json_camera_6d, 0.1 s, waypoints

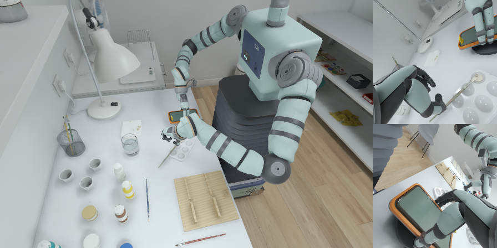R -13 -42 996, -11 70 71, 22 71 -67, 78, tips 13 -8 104, 18 82 105, 3 82 105. L -65 79 843, -4 68 73, 86 40 -33, 10, tips 14 -23 90, 14 -55 92, 5 -37 63. Base. Camera 756, 4 -68 -73
{"right": {"position": [-0.013, -0.042, 0.996], "rotation": [0.970, -0.084, 0.227, 0.218, 0.711, -0.669], "gripper": 0.078, "thumb": [0.013, -0.008, 0.104], "index": [0.018, 0.082, 0.105], "middle": [0.003, 0.082, 0.105]}, "left": {"position": [-0.065, 0.079, 0.843], "rotation": [0.516, -0.616, 0.595, 0.856, 0.400, -0.327], "gripper": 0.010, "thumb": [0.014, -0.023, 0.090], "index": [0.014, -0.055, 0.092], "middle": [0.005, -0.037, 0.063]}, "base": [0.000, 0.000, 0.000]}

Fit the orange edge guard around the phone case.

{"right": {"position": [-0.013, -0.042, 0.996], "rotation": [0.971, -0.090, 0.220, 0.218, 0.708, -0.672], "gripper": 0.081, "thumb": [0.013, -0.014, 0.102], "index": [0.018, 0.090, 0.104], "middle": [0.003, 0.090, 0.105]}, "left": {"position": [-0.065, 0.078, 0.843], "rotation": [0.512, -0.620, 0.595, 0.859, 0.396, -0.325], "gripper": 0.011, "thumb": [0.015, -0.023, 0.091], "index": [0.014, -0.056, 0.092], "middle": [0.005, -0.037, 0.063]}, "base": [0.000, 0.000, 0.000]}
